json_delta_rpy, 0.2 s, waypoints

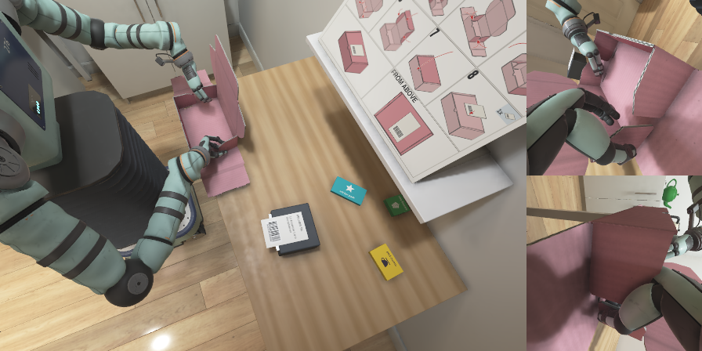R 449 -110 761, 73 0 -68, 0 100 0, 0, tips 14 26 103, 17 36 103, 3 38 103. L 453 104 790, 35 0 -94, -1 100 0, 40, tips 13 -13 104, 17 -66 105, 4 -66 105. Base. Camera 418 -537 1506, 15 36 -92, 93 -36 1

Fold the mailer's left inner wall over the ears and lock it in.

{"right": {"position": {"x": 1.8, "y": -0.5, "z": -4.0}, "rotation": {"roll": 0.1, "pitch": -0.9, "yaw": 0.0}, "thumb": {"thumb_x": 2.8, "thumb_y": 21.2, "thumb_z": -8.1}, "index": {"index_x": -1.3, "index_y": -11.7, "index_z": -6.4}, "middle": {"middle_x": 0.5, "middle_y": -3.9, "middle_z": -2.3}}, "left": {"position": {"x": 0.3, "y": -0.4, "z": 1.6}, "rotation": {"roll": -0.1, "pitch": 0.0, "yaw": 0.0}, "thumb": {"thumb_x": 0.1, "thumb_y": 0.2, "thumb_z": -0.2}, "index": {"index_x": 0.0, "index_y": -0.2, "index_z": -0.4}, "middle": {"middle_x": 0.0, "middle_y": -0.1, "middle_z": 0.0}}, "base": {"forward": -0.1, "left": 0.0, "turn_left": 0.0}}
